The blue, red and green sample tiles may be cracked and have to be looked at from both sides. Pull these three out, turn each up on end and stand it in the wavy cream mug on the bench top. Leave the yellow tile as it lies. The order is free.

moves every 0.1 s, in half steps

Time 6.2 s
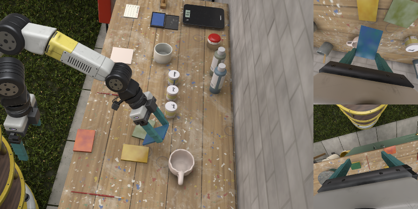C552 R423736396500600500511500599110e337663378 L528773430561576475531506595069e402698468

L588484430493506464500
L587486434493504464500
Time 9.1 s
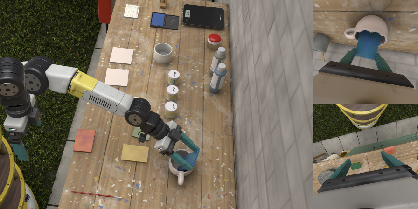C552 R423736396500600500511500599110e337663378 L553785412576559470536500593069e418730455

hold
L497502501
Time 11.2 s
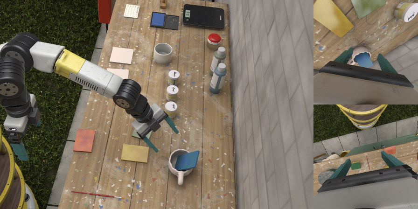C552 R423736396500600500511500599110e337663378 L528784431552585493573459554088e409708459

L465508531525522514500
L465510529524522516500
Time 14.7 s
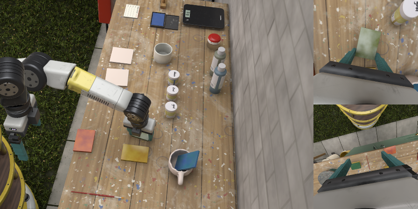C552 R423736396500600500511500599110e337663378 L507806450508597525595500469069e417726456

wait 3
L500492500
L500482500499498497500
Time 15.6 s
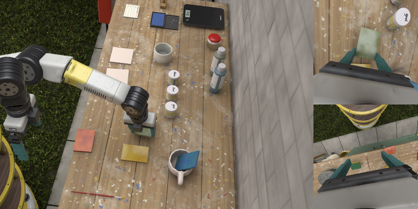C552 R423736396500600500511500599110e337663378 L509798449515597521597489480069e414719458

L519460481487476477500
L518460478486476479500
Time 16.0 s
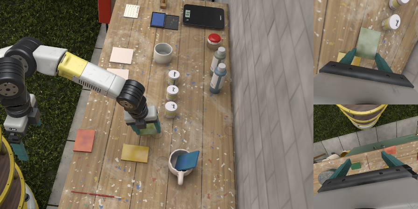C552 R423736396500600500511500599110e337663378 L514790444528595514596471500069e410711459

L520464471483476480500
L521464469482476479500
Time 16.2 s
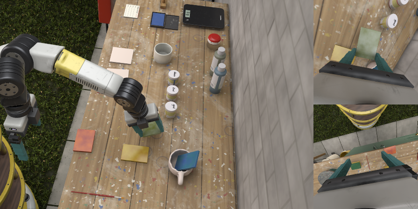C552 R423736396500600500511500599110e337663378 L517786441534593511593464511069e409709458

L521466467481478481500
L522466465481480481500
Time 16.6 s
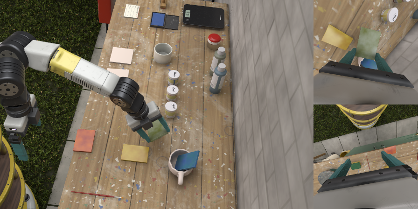C552 R423736396500600500511500599110e337663378 L522779433547588504583455532069e406705456

L523470468478480482500
L522472465476480482500
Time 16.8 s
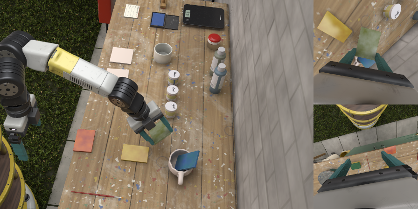C552 R423736396500600500511500599110e337663378 L525776429552585500577453543069e406704455

L521476467476480484500
L523478469476482484500
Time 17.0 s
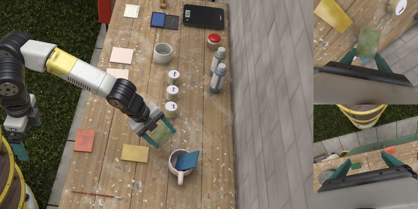C552 R423736396500600500511500599110e337663378 L528773426558582497570453553069e405703454

L523478469473482485500
L520480471473482485500
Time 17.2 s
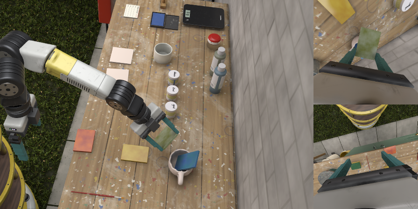C552 R423736396500600500511500599110e337663378 L531771422563578493563455563069e405703454

L521484475473482485500
L522484478473484485500
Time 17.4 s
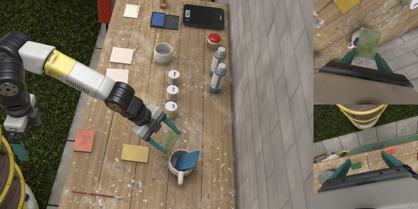C552 R423736396500600500511500599110e337663378 L533770419567573490556458572069e404703452

L521486482471486486500
L520490483470486488500
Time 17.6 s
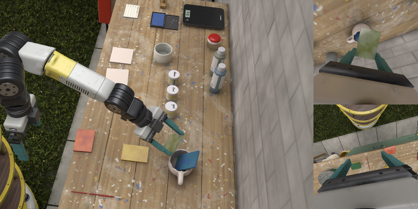C552 R423736395500600500511500599110e337663378 L536768417572568486550464579069e404703452

L521492486470486488500
L521494488470486488500
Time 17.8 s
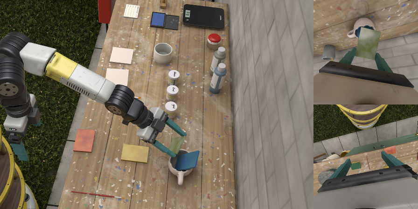C552 R423736396500600500511500599110e337663378 L539767415576563482544472585069e405703452

L521498494470486488500
L521500499468488488500
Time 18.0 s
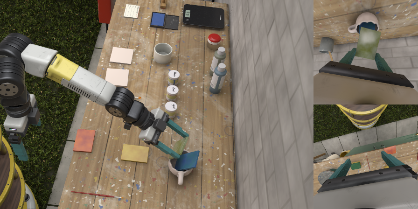C552 R423736395500600500511500599110e337663378 L541768414579557479538480590069e405704452

L520500502470490490500
L517502506471490491500
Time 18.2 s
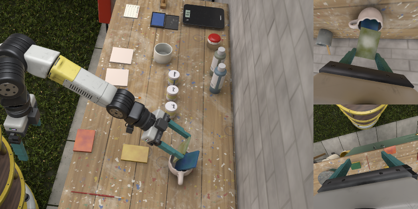C552 R423736396500600500511500599110e337663378 L544768414582552476533490594069e406706454

L513502506479494493500
L507502504487496496500
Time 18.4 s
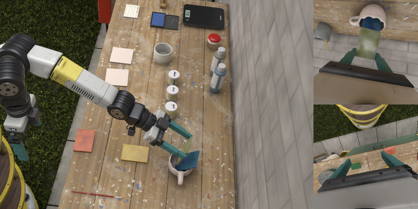C552 R423736396500600500511500599110e337663378 L546769415584547474531497595069e408707455

L503498503492498498500
hold
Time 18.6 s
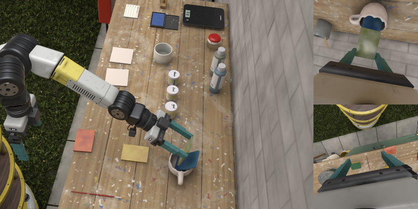C552 R423736396500600500511500599110e337663378 L546769415585546474530500596069e408708456

hold
hold
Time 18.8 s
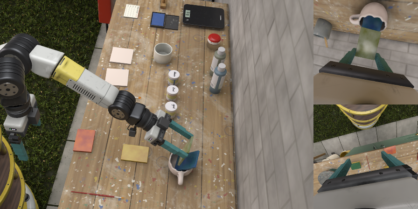C552 R423736396500600500511500599110e337663378 L547769415585546473530500595069e408708456

L496508501
L493522502
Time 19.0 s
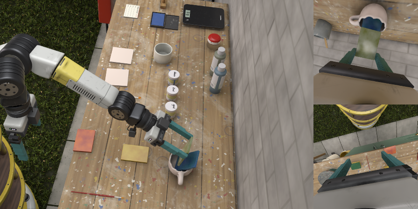C552 R423736396500600500511500599110e337663378 L546769415585546473530500595069e408708456

L491534501
L491538501
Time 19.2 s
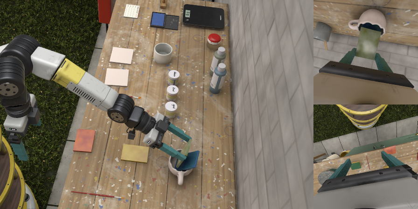C552 R423736396500600500511500599110e337663378 L546775415585545473530500595069e409709456

L496534501502500501500
L500528500503500503500
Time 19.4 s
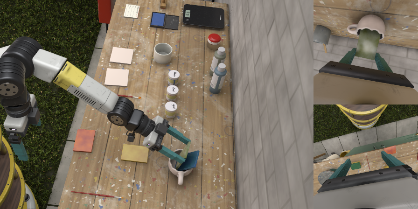C552 R423736396500600500511500599110e337663378 L546778415585546474530500595069e409710456

L504520499503500505500
L508518496502500507500
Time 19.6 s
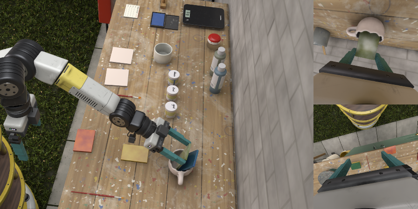C552 R423736396500600500511500599110e337663378 L546781415583549474530499595070e410712455

L509516497502500507500
L509512497502500507500
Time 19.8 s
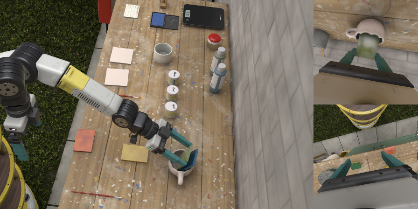C552 R423736396500600500511500599110e337663378 L548783415582552475530500595069e412715455

L507508498502500507500
L504504499501500504500
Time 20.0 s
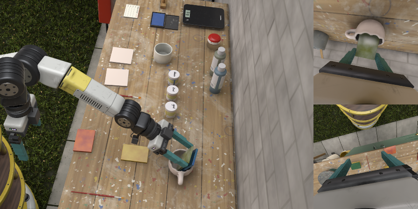C552 R423736396500600500511500599110e337663378 L549784414580554475530500595069e413717454

hold
L500500500
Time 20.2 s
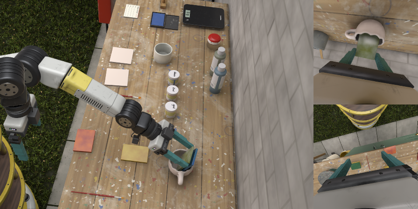C552 R423736396500600500511500599110e337663378 L549784414580555475530500595069e413718454

hold
hold
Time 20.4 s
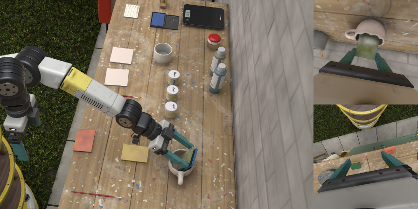C552 R423736396500600500511500599110e337663378 L549784414580555475530500595069e413719454

L497498501501500498519
hold
hold
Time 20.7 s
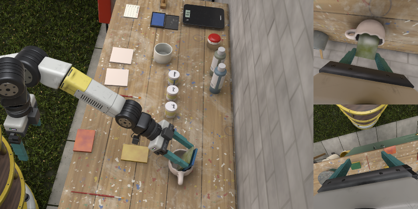C552 R423736395500600500511500599110e337663378 L549784414580554475530500595069e413718454

hold
hold
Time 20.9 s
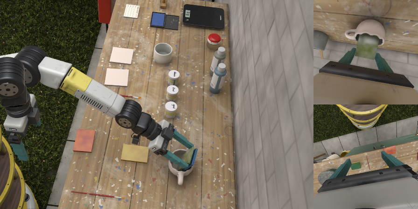C552 R423736396500600500511500599110e337663378 L549784414580554475530500595083e413718454

L498498499
hold
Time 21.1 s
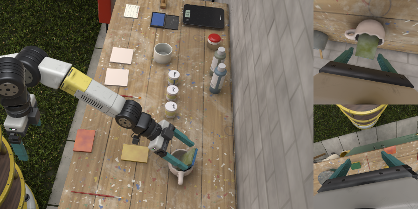C552 R423736396500600500511500599110e337663378 L549784414580554475530500595088e413718454

hold
hold
L486492504502500501500
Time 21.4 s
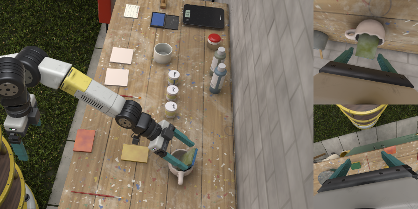C552 R423736396500600500511500599110e337663378 L549784414580554475530500595088e413718454

L472488508508502502500
L456484511515506507500
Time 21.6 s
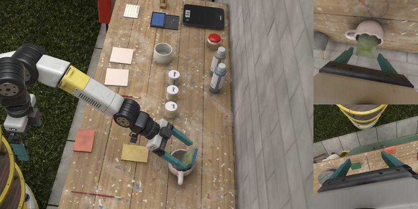C552 R423736396500600500511500599110e337663378 L546783415580555476530497595088e412715454

L443486513522508509500
L437488513528512511500
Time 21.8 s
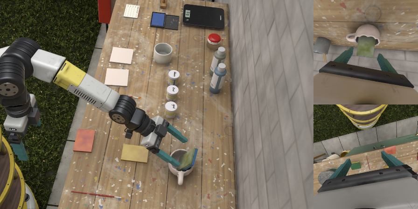C552 R423736396500600500511500599110e337663378 L540781417577560478534491594088e408708454

L432492514531514514500
L427494516531514514500
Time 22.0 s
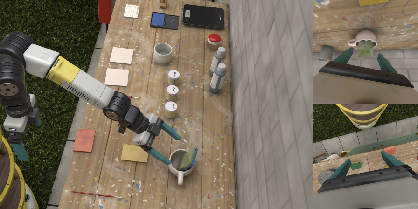C552 R423736396500600500511500599110e337663378 L533781418573566482539482590088e404703453

L425496516531514514500
L422500514530516516500e471464505
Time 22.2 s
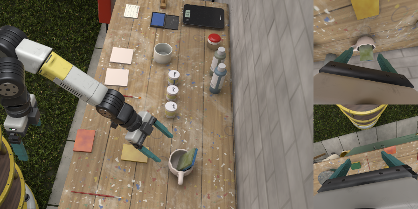C552 R423736396500600500511500599110e337663378 L525780420569571486545473585088e400697453

L417502515530518518500
L415504516528518518500
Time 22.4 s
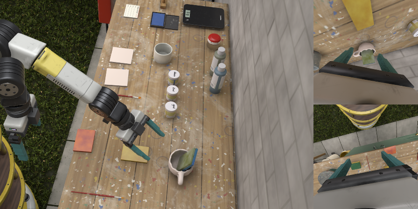C552 R423736396500600500511500599110e337663378 L516780422563577490553467578088e396692454

L413506516528518518500
L413508516527520519500
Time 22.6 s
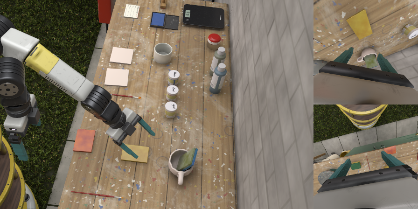C552 R423736396500600500511500599110e337663378 L507781423557582494560463570088e392688454

L413508516525520521500
L413510516525520521500
